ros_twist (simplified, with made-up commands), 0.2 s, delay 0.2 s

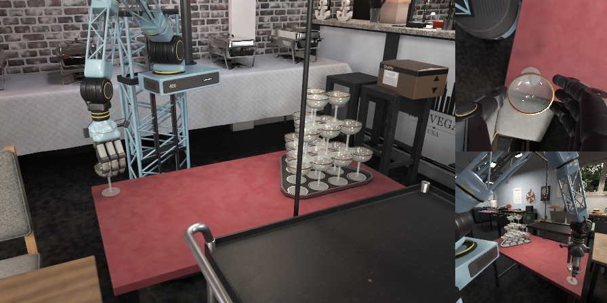R 398 -503 114, 0 0 -100, 100 -7 0, 93, tips 0 -57 176, 30 50 179, 0 59 178, -30 51 178. Base. Camera 1633 -997 689, -70 61 -39, 66 75 -1

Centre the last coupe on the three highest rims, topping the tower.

twist: {linear: {x: 0.000, y: 0.000, z: 0.000}, angular: {x: 0.00, y: 0.00, z: 0.00}}
gripper: {position: 0.065}
thumb: {thumb_x: 0.000, thumb_y: 0.030, thumb_z: 0.000}
index: {index_x: 0.000, index_y: -0.019, index_z: 0.000}
middle: {middle_x: 0.000, middle_y: -0.023, middle_z: 0.000}
ring: {ring_x: 0.000, ring_y: -0.016, ring_z: 0.005}
cmd_vel: {linear: {x: 0.000, y: 0.000}, angular: {z: 0.00}}
